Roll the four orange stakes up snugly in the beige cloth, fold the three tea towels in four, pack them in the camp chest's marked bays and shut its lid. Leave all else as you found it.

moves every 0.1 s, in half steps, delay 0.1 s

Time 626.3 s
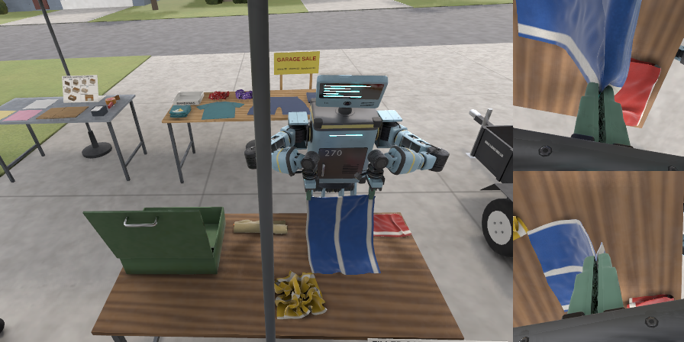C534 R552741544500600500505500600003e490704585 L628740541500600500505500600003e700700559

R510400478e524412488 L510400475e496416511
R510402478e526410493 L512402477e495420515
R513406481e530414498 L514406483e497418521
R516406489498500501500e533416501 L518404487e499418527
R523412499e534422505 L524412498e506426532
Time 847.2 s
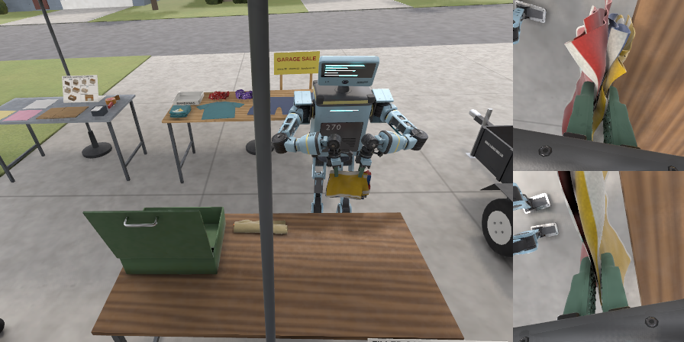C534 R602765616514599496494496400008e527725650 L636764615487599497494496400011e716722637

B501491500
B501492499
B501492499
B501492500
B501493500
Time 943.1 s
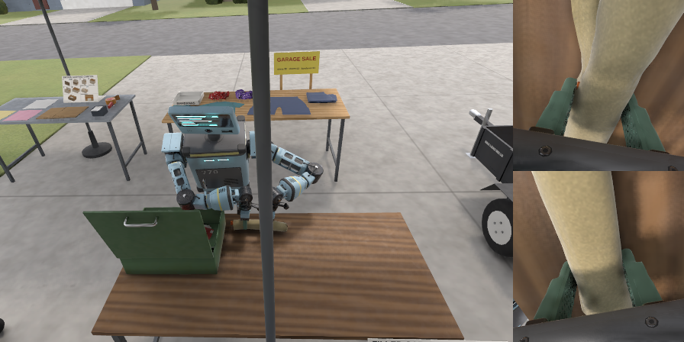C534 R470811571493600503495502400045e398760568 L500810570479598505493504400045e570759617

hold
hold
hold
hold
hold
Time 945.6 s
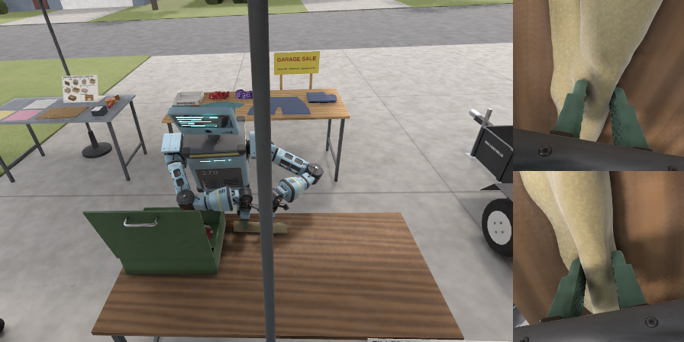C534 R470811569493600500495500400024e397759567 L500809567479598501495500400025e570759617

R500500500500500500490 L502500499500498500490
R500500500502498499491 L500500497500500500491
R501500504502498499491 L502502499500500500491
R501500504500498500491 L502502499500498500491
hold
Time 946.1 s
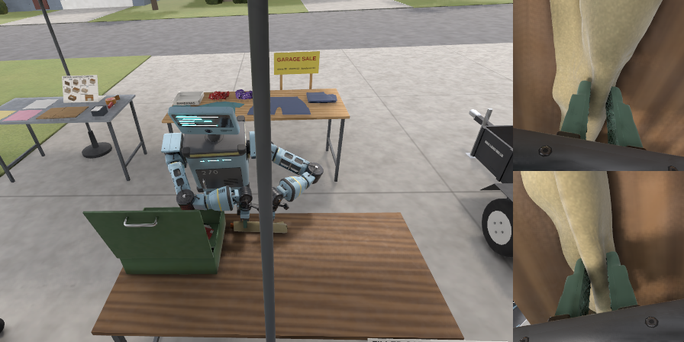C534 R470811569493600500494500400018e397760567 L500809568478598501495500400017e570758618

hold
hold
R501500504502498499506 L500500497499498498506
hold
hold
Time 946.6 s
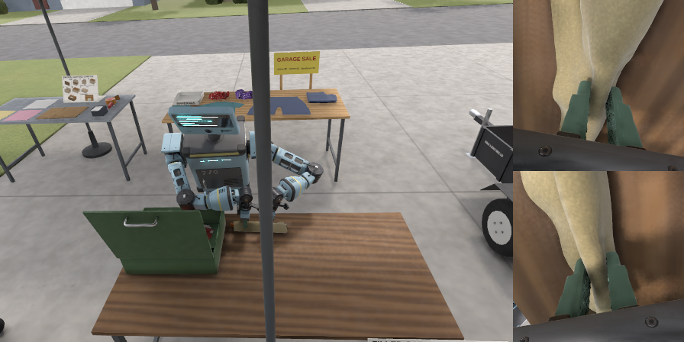C534 R470811569493600500494500400018e397760567 L500809568478598501495500400018e570759617

hold
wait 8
R501492502 L502494499
R501484502 L501486502
R501476502 L500478500
R500472503 L500472500
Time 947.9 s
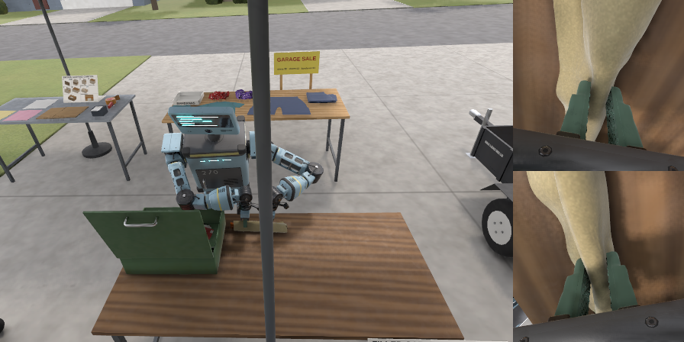C534 R470809569493600500495500400018e397758567 L500807568479598501495500400018e570758617

R500470503e503476492 L500470497
R501472502e502470490 L500472497
R501476502e503472492 L500476497
R500482503e502478493 L500480500
R498488501
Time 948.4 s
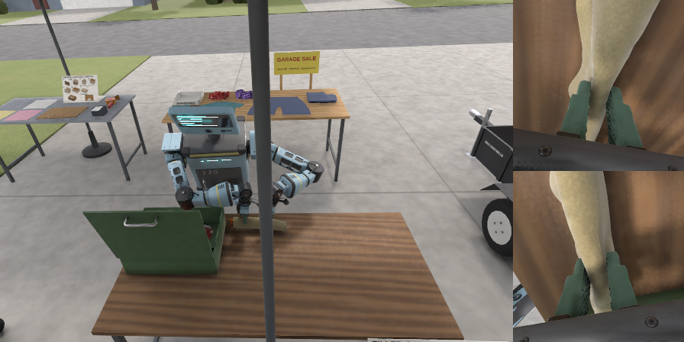C534 R470802569493600500495500400018e398752565 L500801568479598501495500400018e571756616

L500496497
L500498497
R501500502
hold
hold
hold
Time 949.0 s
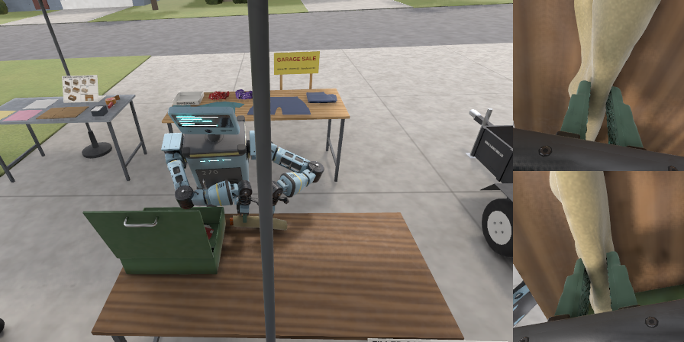C534 R470801569493600500495500400018e398752565 L500799568479598501495500400018e571755616

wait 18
R498500501
R496500501 L496500498
R490500501 L490500498
R489500502 L489500499
R489500502 L489500499
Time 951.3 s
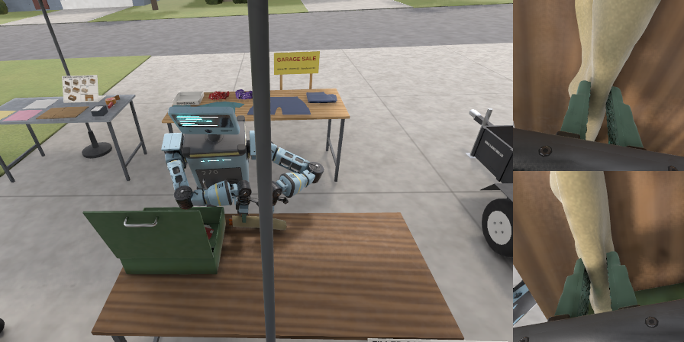C534 R468801569493600500495500400018e396752564 L499800568479598501495500400018e570756615

R489500502 L489498499
R489500502 L487498500
R487500500 L486500499
R487500500 L487500498
R489500502 L487500498
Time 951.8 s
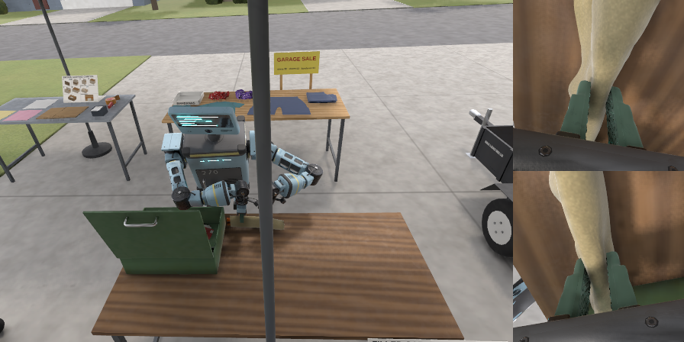C534 R466801569493600500495500400018e394752563 L496799568479598501495500400018e569758613

R489500502 L489500499
R489500502 L487500500
R489500502 L487500500
R489500502 L489500499
R489498502 L487498498
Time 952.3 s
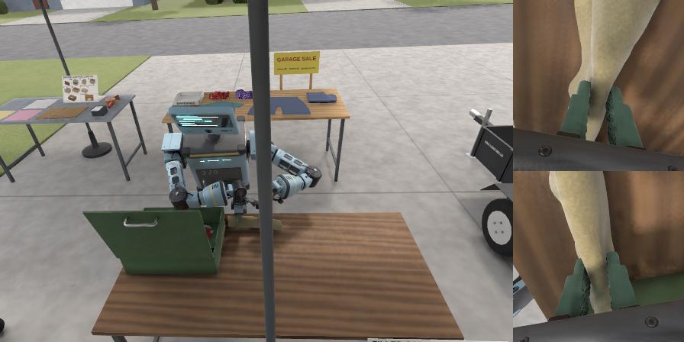C534 R462801569493600500495500400018e390753563 L492800569479598501495500400018e566760611

R489498502 L487498498
R489500502 L489500499
R500500500 L500500500
hold
hold
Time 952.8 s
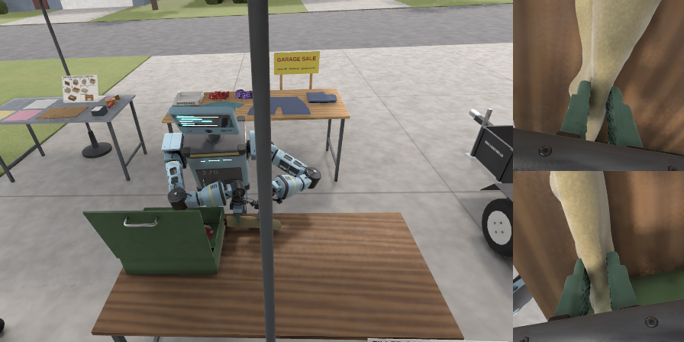C534 R461801569493600500495500400018e389753562 L491799569479598501495500400018e566761610

hold
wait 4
R498500501 L499500498
R496500501e496488495 L496500498
R493500501e495480494 L493500498
R490500501e495480494 L492500499
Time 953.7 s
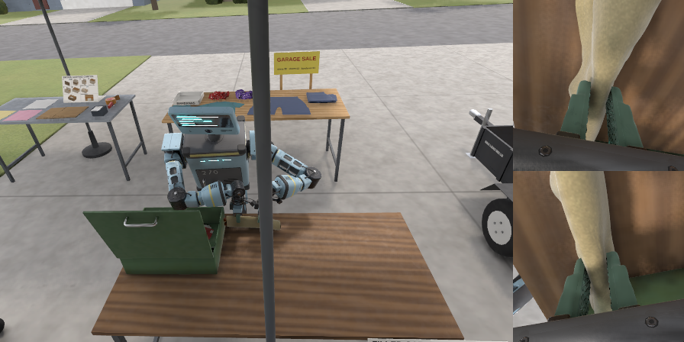C534 R461801569494600500495500400018e388751562 L491800569479598501495500400018e565761609

R489500502e495488494 L489500499
R489500502 L487500500
R497500500500500500500 L497500500500500500500
R500498500 L502498499
hold
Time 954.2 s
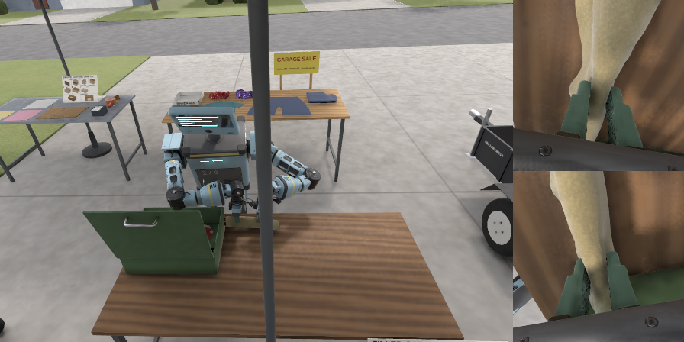C534 R460801569494600500494500400018e387750561 L490800569479598501495500400018e565762608

hold
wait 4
R500500503501498502500
R497498503 L499500498
R494498502 L494498500
R493500501 L493498498
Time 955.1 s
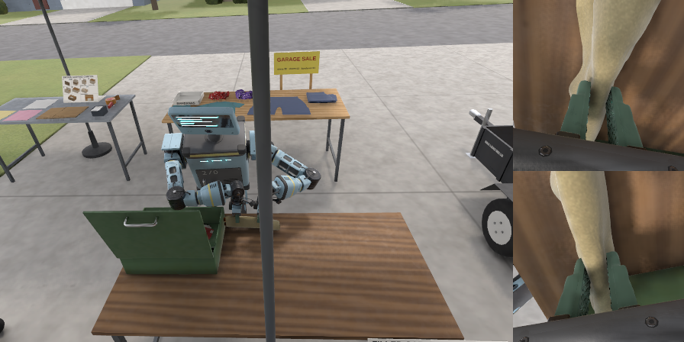C534 R460801569494600500494500400018e387750561 L490800569479598501495500400018e565762608

R490500501 L492500499
R489500502 L489500499
R487500500 L487498500
R487500500 L487498500
R487500500 L487500500
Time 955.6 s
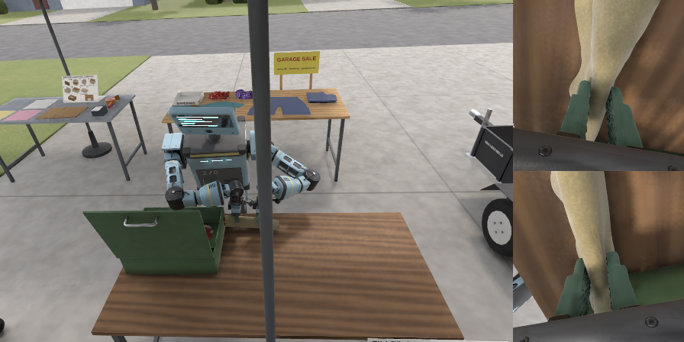C534 R459801569494600500495500400018e386750561 L489800569480598501495500400018e564763607

L489500499
hold
hold
hold
R503490495 L503488495
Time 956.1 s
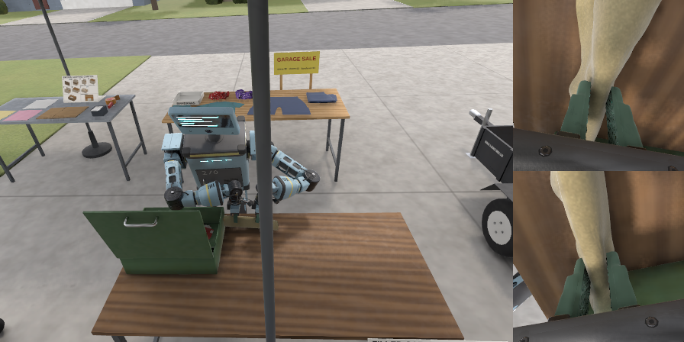C534 R457801570494600501494500400018e385750560 L488800569480598501495500400018e563763606

R511478488 L512476487
R516462481498498501500 L516462479498500501500
R516450476496498501500 L515450474496500501500
R508442472496498501500e509440492 L507442471494498500500
R499440472494500500500e501432492 L498440470494498500500
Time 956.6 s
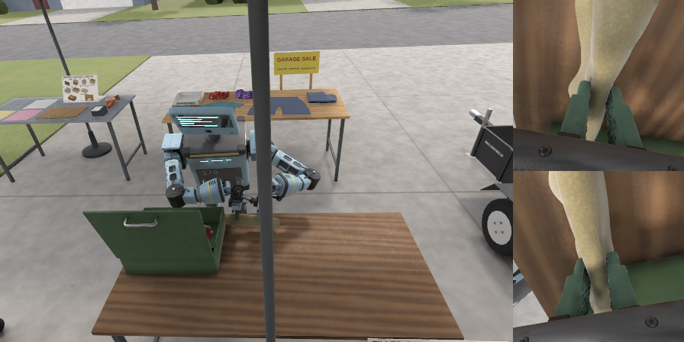C534 R461790564493600498495498400018e388741560 L491789563479598499495498400018e564759604

R495440473493500501500e495444494 L495438470493500501500
R493444474493498501500e496446495 L492440470493500501500
R488448474493498501500e488440495 L488446471493500501500e486474465
R479452473e480450496 L480452470493498501500e487466464
R469462474496498501500 L469462474494498500500e479472460
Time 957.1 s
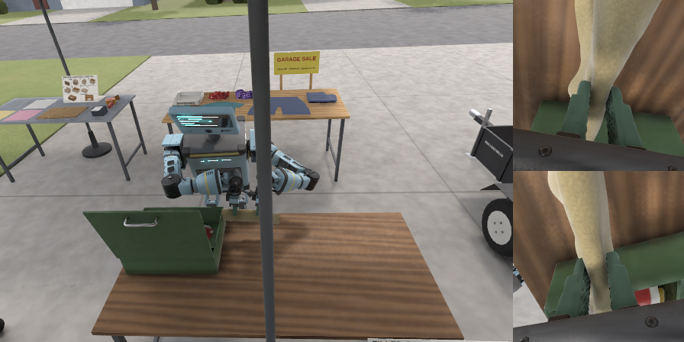C534 R458775556493599492495492400018e385726558 L488774556478597493495492400018e560752595

R459472474494500500500 L459470474494500500500e474476457
R449478475494500500500 L450478472493500501500e469476455
R444486477496498501500 L443484473493498501500e460486453
R439488475494498502500 L439486475e454492452
R439490475 L438488477494500500500e450496454
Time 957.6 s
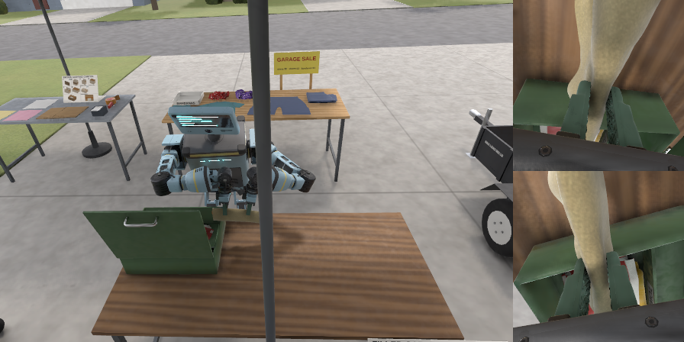C534 R444770550492599487495486401018e372722557 L474768549479597489495487401018e550748582

R438492477496498501500 L438490477493500501500
R438492477494498500500 L438492477493500501500e453486461
R439494478494500500500 L436494478494500502500e457474465
R439496478496500501500 L436494478494500502500e454478468
R439496478496500501500 L436496478496500501500
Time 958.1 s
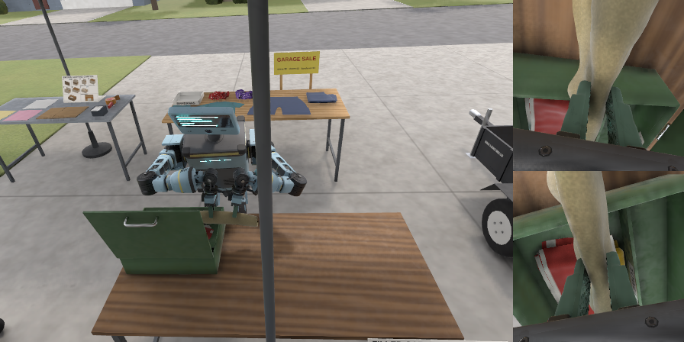C534 R427768543492598482495482402018e355722558 L458767543478596484495482402018e537744572

R438500480496498501500 L436500478496500501500
R438500480 L435500479496498501500
R438500480497500500500 L436500481493498501500
R439502478494500500500 L436500481
R439502478 L438500480496500501500
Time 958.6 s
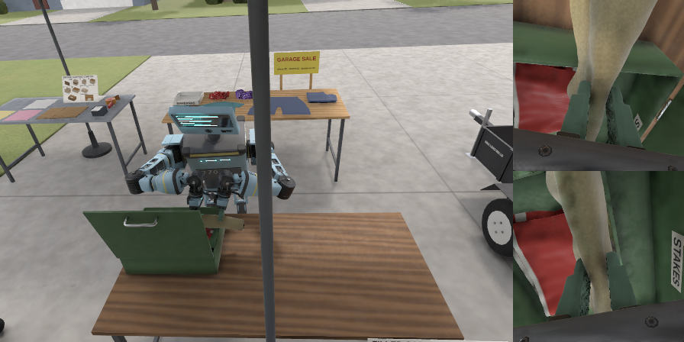C534 R411768538492597479495479402018e342723562 L442767538478596480496478402018e525743566

R439502478497498500500 L436500478496500501500
R439502478496500501500 L435502479494500502500
R438500480496500501500e450496527 L436500481493500501500
R439500481494498500500 L436500481
R441500480 L436500481496500501500
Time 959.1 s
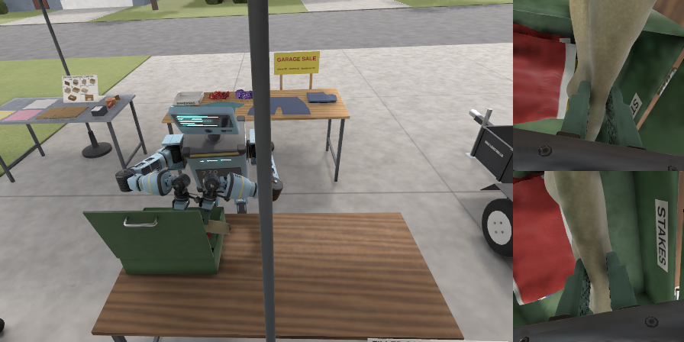C534 R394768533491596475495475403018e328724568 L425767532478595476496475403018e509741561

R439502478497500500500 L436502481496500501500
R439500478496500501500 L435500479494500502500
R439502478494500500500 L435500479494502502500
R441504477 L439504478493502501500
R447510475494498500500 L444508477e447486503
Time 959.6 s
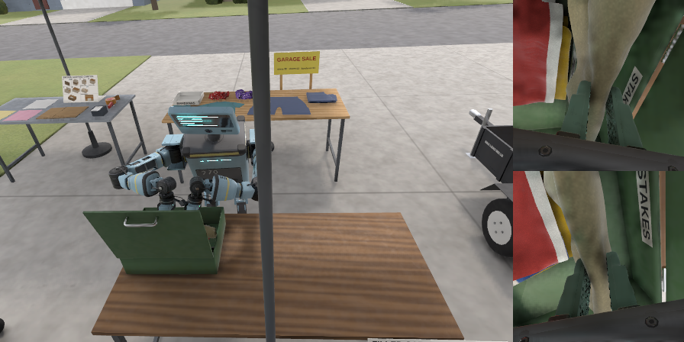C534 R375769527491595471495471404018e313726579 L406768526478593472496470405018e489739560

R454518471494500500500 L450518472496500501500
R460528466494500500500 L457528468493500501500
R467538462493498501500 L464538465491500502500
R473544460492500499500 L469542464491500502500
R479548463492500499500 L476546466491502502500
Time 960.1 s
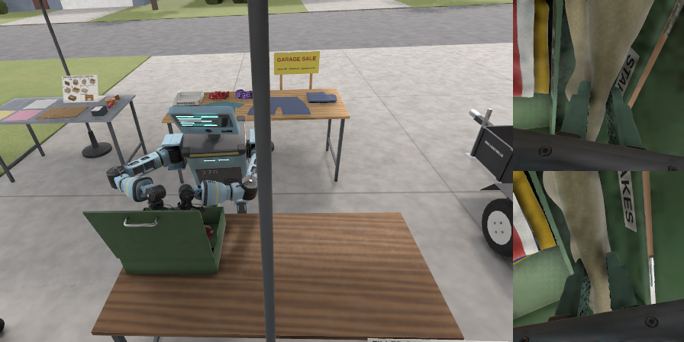C534 R365776519491594466496466406018e309729583 L396775518478592468496466406018e479739562

R484552466492500499500 L481550469493502501500
R492556470 L489556472493500501500
R499558474494500500500 L493558477493500501500
R502548480494498500500 L498548483
R504534486 L498534489497502500500
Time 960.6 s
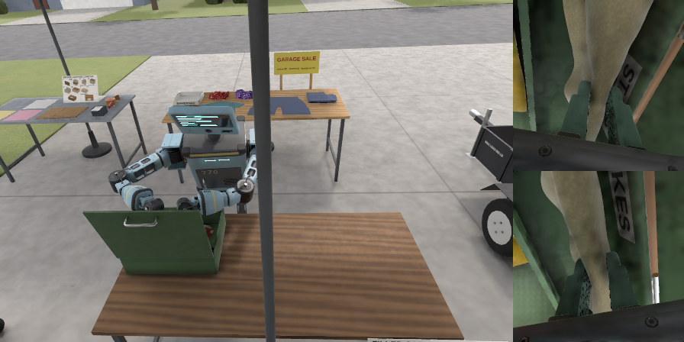C534 R361792511491592461495460408018e309737583 L392790510477590462496460408018e473746565

R503518492 L499518496
hold
hold
hold
hold
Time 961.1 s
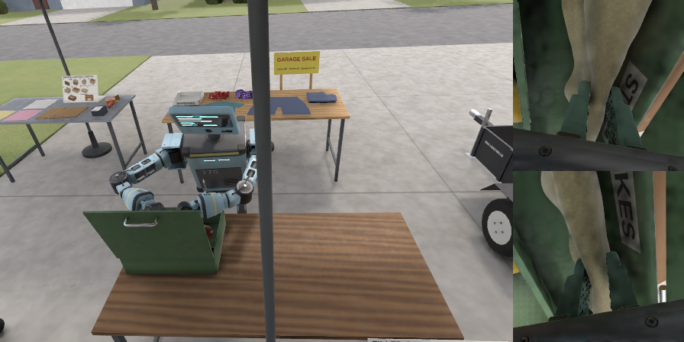C534 R361794510491591460496460409018e310738583 L392793509478589461496459409018e473747565

L498498501
hold
hold
R503502500 L498502501
R503506497497500500500 L500506500
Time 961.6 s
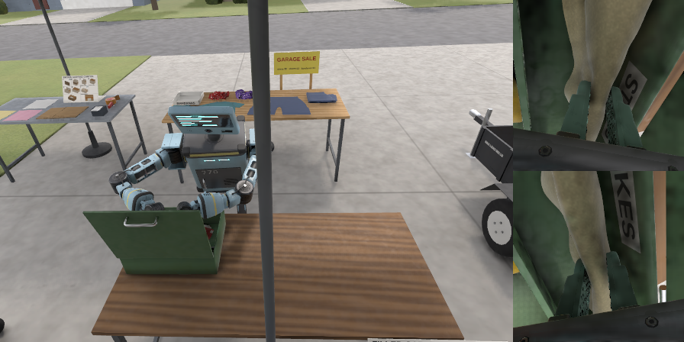C534 R361794510491591460496460409018e310738583 L392793509478589461496459409018e473747565

R503510497 L499510498498500501500
R503510497 L499510498
R503510497 L500510500
R505510496 L502510499498502501500
R505512496497500500500 L500510497
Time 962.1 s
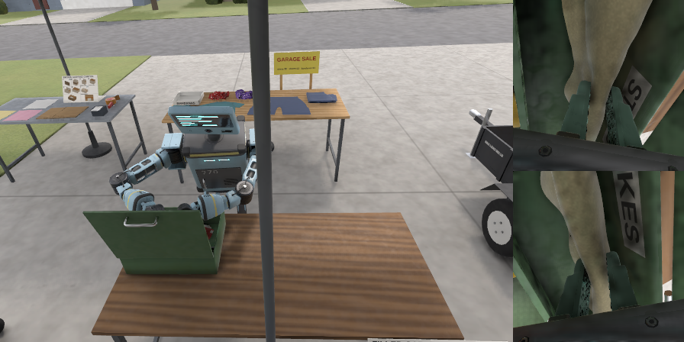C534 R361797509491591459496459409018e310739583 L392796508477589460496458409018e473749565

R502510496 L500510497
R500510497 L499510498497500500500
R500510497 L499510498
R502510496 L502510499
R502510496497500500500 L500510497
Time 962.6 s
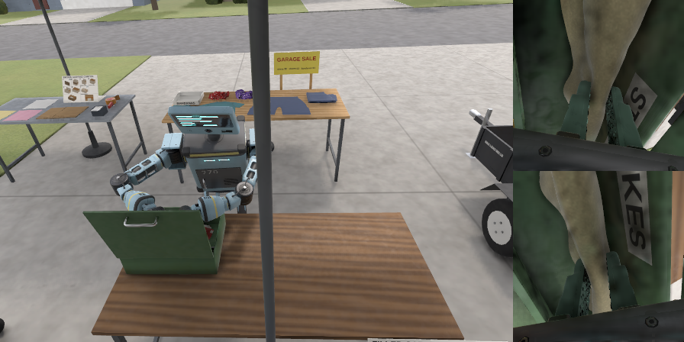C534 R361800508491590458496458410018e311740583 L392799507477588459496457410018e473750566

R500512497 L500512497
R499510498 L500510500498502501500
R500510500 L500510500
R501510502 L501512502502500499500
R501510502503500500500 L501512502
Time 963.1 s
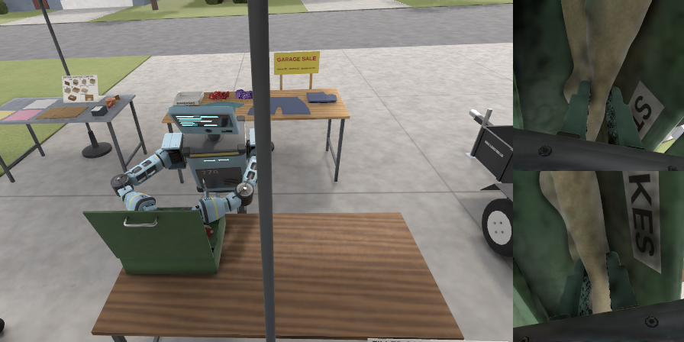C534 R361803508491590457496457410018e311742583 L392802507477588459496457410018e472752566

R500510503 L500510503503500500500
R500510503503500500500 L501510504
R500510503503500500500 L500510506503502500500
R500512506504500499500 L500510506504502499500
R500512506504500499500 L501510507507502499500
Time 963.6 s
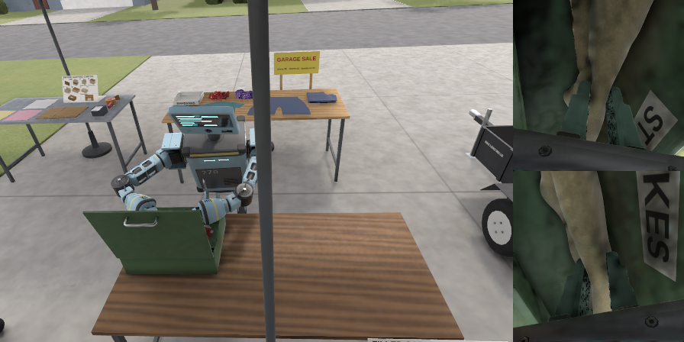C534 R361806509491591460496460409018e312743582 L393805508477589462496460409018e472753567

R501510507507500499500 L501510507507500499500
R501510507508500501500 L501512507507500499500
R501510507508500501500 L501512507507500499500
R501510507507500499500 L501510507507502499500
R499512508507500499500 L499510508507502499500
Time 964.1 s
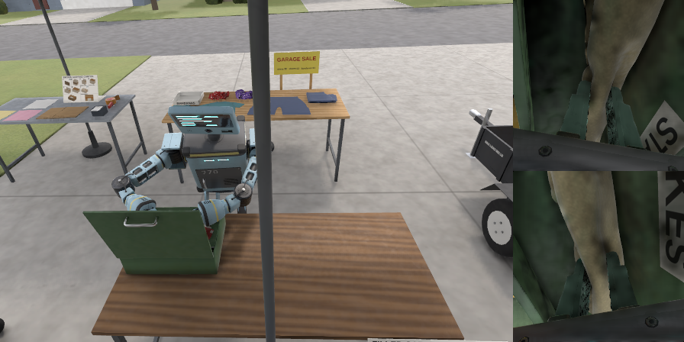C534 R362808510491594466495466406018e312744582 L393808510477592467496466406018e471754568

R499514508506500500500 L499512508507500499500
R500512506506500500500 L500512506506500500500
R498510501
R499500493497500500500 L500500494497500500500
R499498493
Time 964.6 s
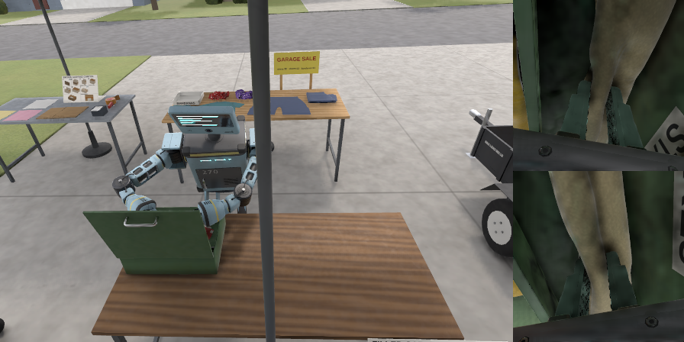C534 R362810512492595469496469405018e313744581 L393809511477593470496469405018e470754568

hold
hold
hold
hold
R500502497500500500518 L502502499500500500518
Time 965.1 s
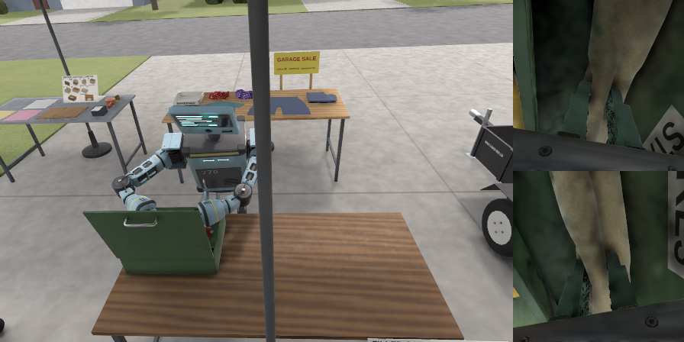C534 R362809511492594468495467406018e312744582 L393808511477592469496467406018e470754568

hold
hold
R500500500
hold
hold
hold
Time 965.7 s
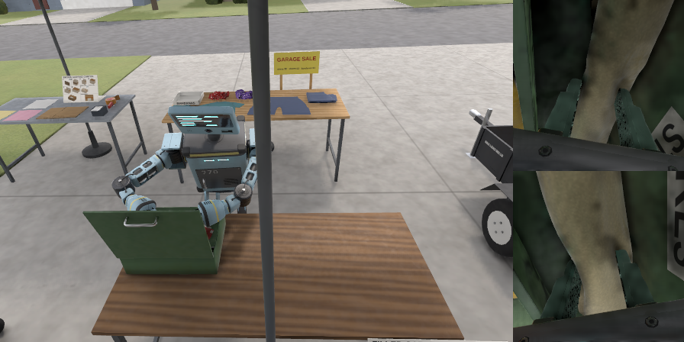C534 R362809511492594468496467406036e313744581 L393808510477592469496467406036e471755568

hold
R500494500 L500494500
R498484501 L498484501
R500472503 L498470501
R500460503 L500460503
R501452504501500502500 L501454504502500499500
R501450507503500500500 L502452509504500499500
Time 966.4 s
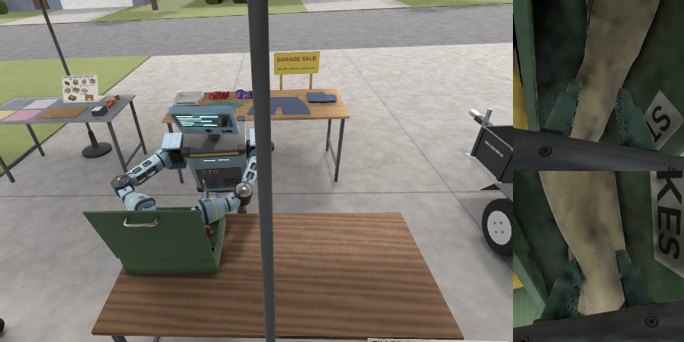C534 R362802511492594468495467406036e311741582 L393801511477592469496467406036e472751566

R499452511506500500500 L500452513506500500500
R499454514507500499500 L500452513506500500500
R500454513507500499500 L500452513506500500500
R500452513506500500500 L500454513507500499500
R500452513506500500500 L501452510507500499500
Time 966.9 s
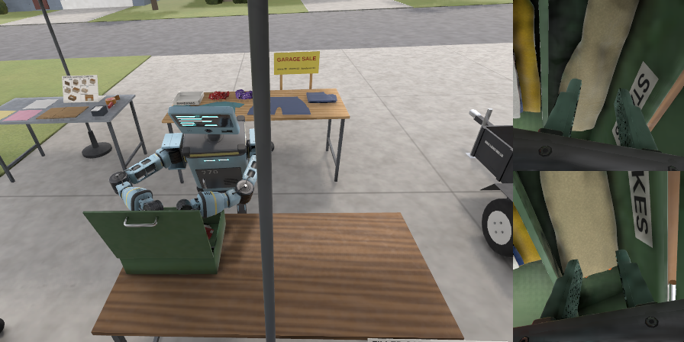C534 R362791514492596472495471404036e311737582 L393789514477594473496471404036e473746565

R500452513506500500500e499472498 L499452511506500500500
R501452510506500500500 L499452511504500499500
R501452510506500500500 L502452511506500498500e497468497
R501452510507500499500 L501452510506500500500e496466495
R501452510507500499500 L501452510506500500500
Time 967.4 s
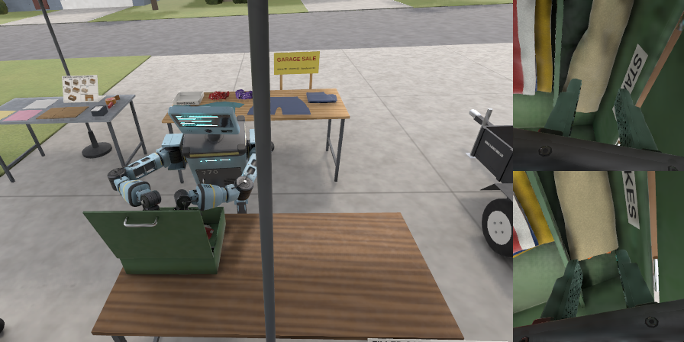C534 R362776518492597477495477403036e310729582 L393775517478595479495477403036e472737564

R499456508506500500500 L499458508506500500500
R499466508 L500468506504500499500
R498480504 L501480504
R501494502 L500490503
R500498500
